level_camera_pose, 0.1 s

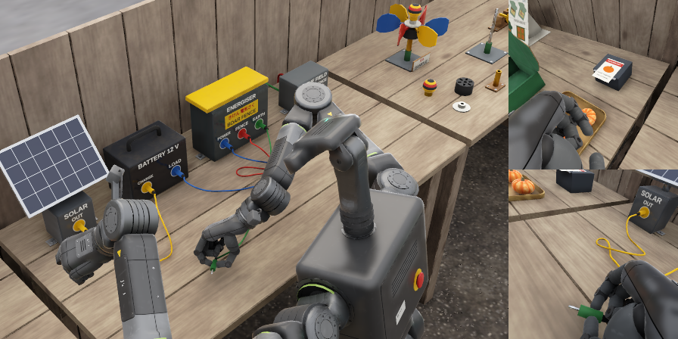R -95 1201 1128, -15 90 -41, -98 -7 21, 1, tips 19 34 106, 19 57 108, 6 43 69, -10 40 61, -21 40 55. L -305 948 906, 0 90 43, 98 -9 18, 12, tips 17 -28 106, 17 -66 108, 7 -43 74, -10 -40 66, -21 -40 60. Base. Camera 1236, 0 63 78, 100 0 0
R476800532485590459402493521001t500500500i500500500m500500500r500500500l500500500 L424737476500590543598491518012t500500500i500500500m500500500r500500500l500500500 B500500500

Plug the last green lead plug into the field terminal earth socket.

R478792544485590460403493522000t500503499i500496498m500500497r500500497l500500498 Li500499499
